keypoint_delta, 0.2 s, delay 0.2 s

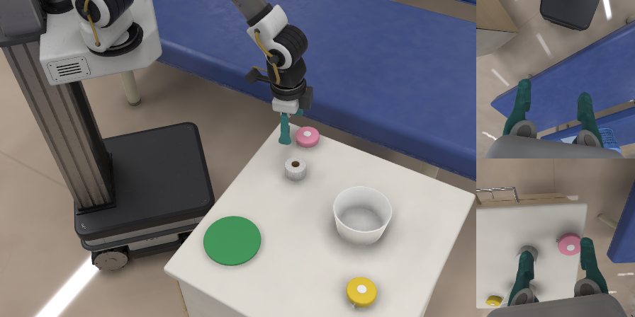R 49 825 818, 5 100 -3, 35 1 94, 72. L -30 733 1261, 0 100 0, -21 0 98, 72. Camera 887, -5 75 66, 100 7 0

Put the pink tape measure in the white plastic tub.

R532505515496500502512499495 L500500500
